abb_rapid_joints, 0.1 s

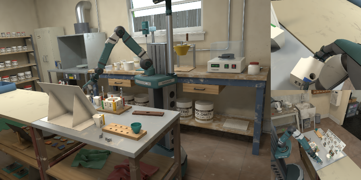R joints 24 30 121 -6 36, 554 -187 878, 21 30 -93, 60 -79 -11, 55, tips 16 9 124, 24 78 126, 7 79 125. Torso joints 612. Base. Camera 1182 1421 1346, -55 -79 -26, -81 59 -8
MoveAbsJ [24.2,29.8,121.1,-6.5,36.1], vmax, fine, tool0;
g_MoveTo 54.6;
Set_thumb [15.7,9.3,124.5];
Set_index [24.3,78.4,125.6];
Set_middle [6.6,79.4,125.2];
Set_torso [612.1];
Set_base [0.0,0.0,0.0];

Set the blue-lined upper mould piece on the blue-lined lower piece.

MoveAbsJ [23.7,30.3,117.6,-0.6,25.3], vmax, fine, tool0;
g_MoveTo 39.7;
Set_thumb [15.9,14.9,124.3];
Set_index [24.0,75.2,125.4];
Set_middle [6.4,76.8,125.3];
